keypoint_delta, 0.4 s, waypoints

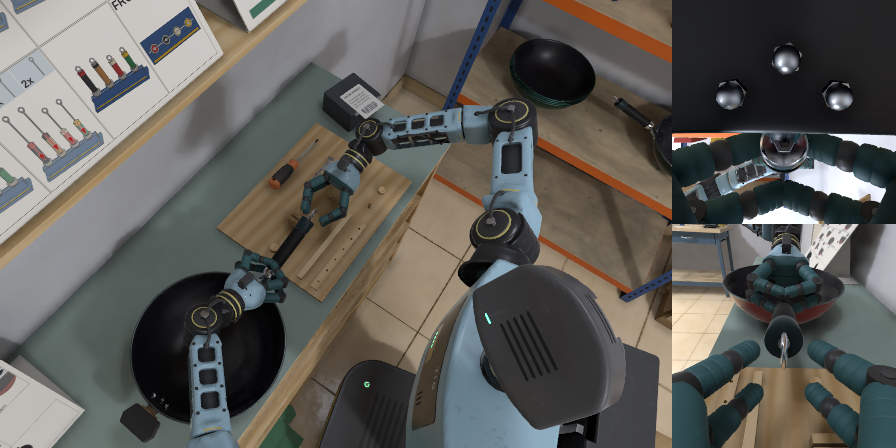R 37 951 521, -57 31 -76, -81 -5 58, 34, tips 19 -25 131, 19 25 131, -19 24 131, -19 -24 131. L -47 976 405, 55 37 75, -81 0 59, 19, tips 19 18 108, 19 -18 107, -19 -4 107, -19 4 106. Base. Camera 1090, 8 88 46, 100 -9 0

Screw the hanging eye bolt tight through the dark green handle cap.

R487492506487536525514466477t500500500i500501500m500500500r500500500 L500499500512501490488501508t500483487i500525473m500521477r500480477 B500500500
